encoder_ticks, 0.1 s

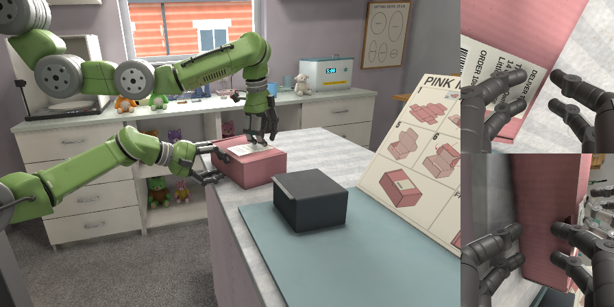R joints -51 -20 41 75 -32 -52 66, 517 133 895, 87 26 -42, 40 12 91, 28, tips 18 -22 147, 18 22 147, -18 22 147, -18 -22 146. L joints -3 26 46 35 37 -124 -94, 660 190 945, 12 10 -99, 74 65 16, 23, tips 19 20 147, 18 -19 146, -18 -20 146, -18 21 147. Torso joints 725. Base. Camera 434 -600 1208, 15 92 -35, 98 -17 -5
1473,1816,2516,2897,1681,1458,2793,28,18,-22,147,18,22,147,-18,22,147,-18,-22,146,2010,2344,2568,2445,2471,640,980,23,19,20,147,18,-19,146,-18,-20,146,-18,21,147,725,0,0,2048

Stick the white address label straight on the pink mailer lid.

1482,1836,2510,2878,1683,1469,2785,28,18,-22,147,18,22,147,-18,22,147,-18,-23,146,2000,2265,2626,2480,2485,607,1005,29,19,20,147,18,-25,148,-18,-32,149,-18,21,146,725,0,0,2048
